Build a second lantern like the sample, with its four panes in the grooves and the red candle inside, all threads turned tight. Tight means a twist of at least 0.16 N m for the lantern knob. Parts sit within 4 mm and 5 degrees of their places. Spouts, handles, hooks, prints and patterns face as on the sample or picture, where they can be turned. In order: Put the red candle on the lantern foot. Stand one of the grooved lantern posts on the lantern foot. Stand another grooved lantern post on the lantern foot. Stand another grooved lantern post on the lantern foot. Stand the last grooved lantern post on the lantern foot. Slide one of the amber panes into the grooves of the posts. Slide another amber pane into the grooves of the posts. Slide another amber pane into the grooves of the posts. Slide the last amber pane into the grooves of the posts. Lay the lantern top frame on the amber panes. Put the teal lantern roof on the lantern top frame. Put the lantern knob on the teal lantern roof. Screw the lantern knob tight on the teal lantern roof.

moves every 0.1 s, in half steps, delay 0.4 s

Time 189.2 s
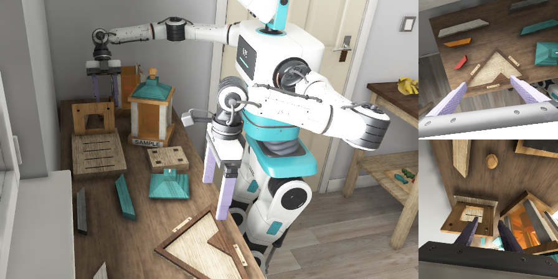C529 R418674602518583446595499530058e478607657 L515647439494600499478500598128e593595441

R506518489
R502508494
hold
hold
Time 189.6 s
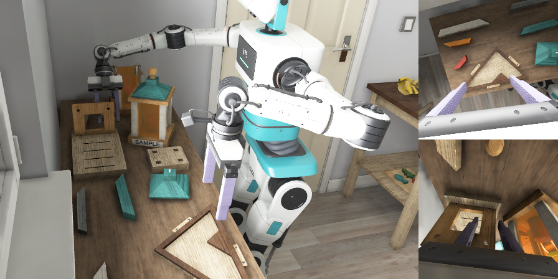C529 R419685595518582445595500531058e478614655 L515648439494600499478500598128e593595441

R499500502500500500460
R499500502500500500460
R500500500500500500460
hold
hold
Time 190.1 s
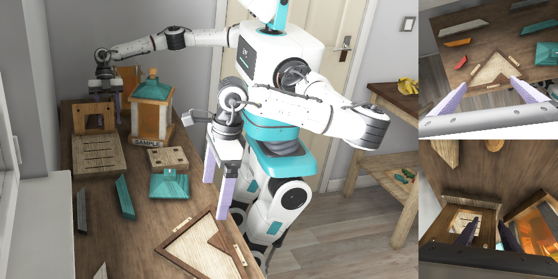C529 R420687594518582445595500530058e478615654 L515647439494600499478500598128e593595441

R500500500500500500461
hold
R500488500
R500474500
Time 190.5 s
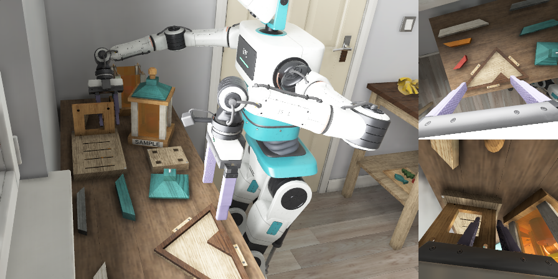C529 R420687594518582445595500530039e478615654 L515647439494600499478500598128e593595441

R499450502502500501500
R499432502504496501500
R499424508511488504500
R501426515519478506500
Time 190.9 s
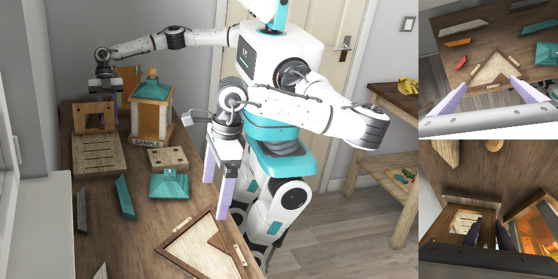C529 R420686594518582445595500530039e478615655 L515648439494600499478500598128e593595441

R502434518522474510500
R501444522523472512500
R502448526523472514500
R500450532523474514500
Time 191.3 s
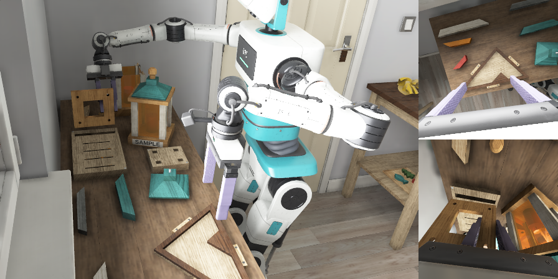C529 R420671595519586452593499536039e477607656 L515647439494600499478500598128e593595441

R501454536522474516500
R499458540520472515500
R497460546520472517500
R498464550519474519500e515462530
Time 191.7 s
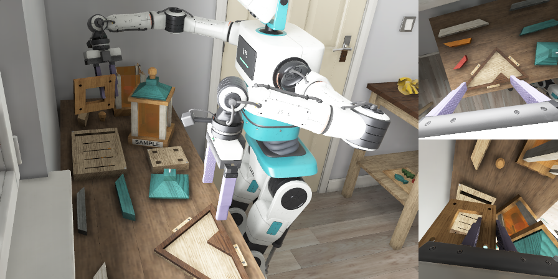C529 R420659601519594472584500555039e476597651 L515648439494600499478500598128e593595441

R499470554519474519500e521464539
R498476556517472518500e522470541
R497484558516472520500e525480551
R497488560514474522500
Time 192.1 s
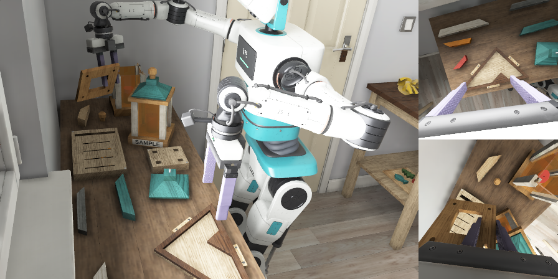C529 R420650610510599490571500571039e478588653 L515648439494600499478500598128e593595441

R497490560513474523500
R497494558511472523500
R497500558511472523500
R495502558509474524500
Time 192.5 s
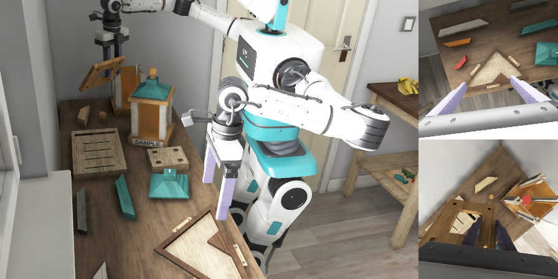C529 R420645622495600504555499584039e482582663 L515648439494600499478500598128e593595441

R495502558509474524500
R496502556506474525500
R497504554506474525500
R497504554504474525500
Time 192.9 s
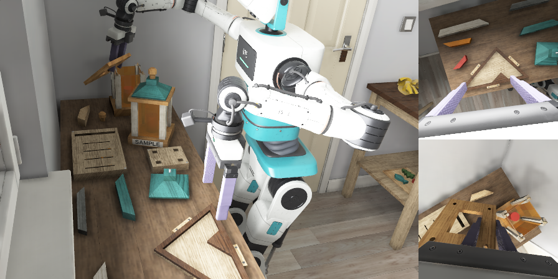C529 R419644635476596510536499593039e490581677 L515647439494600499478500598128e593595441

R497504554502472526500
R497504554502472526500
R497504552501474528500
R498502550499474527500
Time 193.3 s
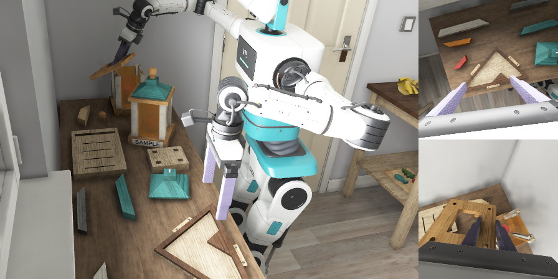C529 R418645648456589508516499599039e501586691 L515647439494600499478500598128e593595441

R498502550497474527500
R498500550495472526500
R499504552494472525500
R500506555494474525500
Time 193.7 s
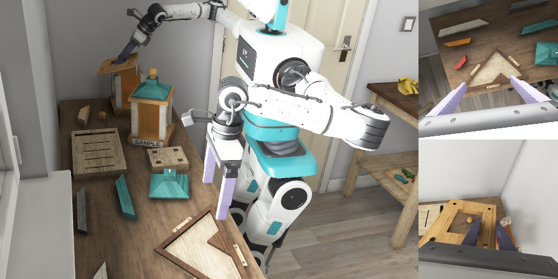C529 R417646659438578498496499600039e518595704 L515647439494600499478500598128e593595441

R502512558496482520500
R502520558497488514500e533518503
R500526538e516512501
R499526515e504508499
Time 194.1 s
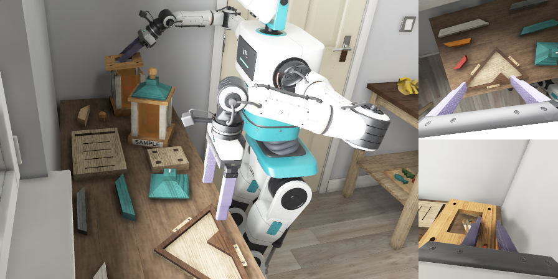C529 R417647671426564481475500597039e535604710 L515647439494600499478500598128e593595441

R500520500
R501506498
hold
hold
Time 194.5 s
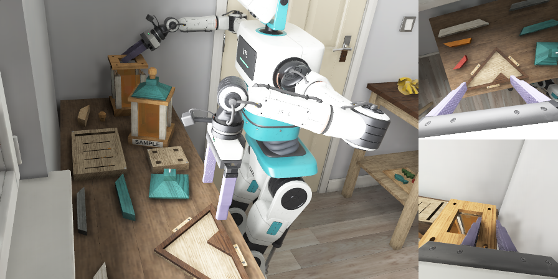C529 R417652680422557474468500595039e543608712 L515647439494600499478500598128e593595441

hold
R501502498498498499500
R501508496
R501510498
R501510498
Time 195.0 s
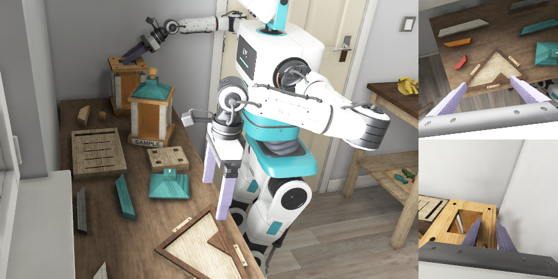C529 R417653680422558474468499595039e543608711 L515647439494600499478500598128e593595441

R500512500
R500514500
R500516500
R502524501
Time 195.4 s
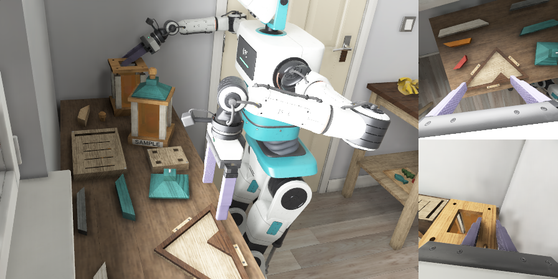C529 R417654680423558473467500594039e543608711 L515647439494600499478500598128e593595441

R502532501
R502536501
R502530501
hold
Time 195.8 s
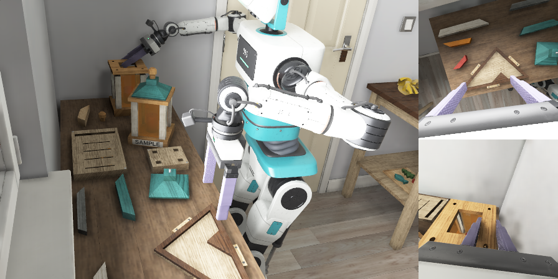C529 R417656680423557473467500594039e543608711 L515647439494600499478500598128e593595441

R504518501
R504514501
R504512501
R504508501
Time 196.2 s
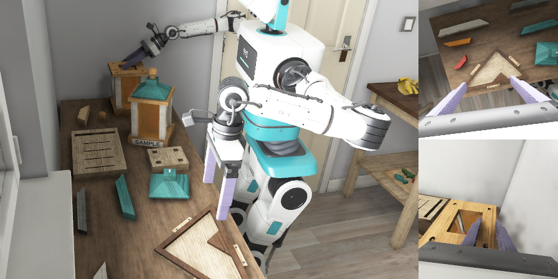C529 R417659680422556473467500594039e542608711 L515648439494600499478500598128e593595441

hold
hold
R502508501501498496525
hold
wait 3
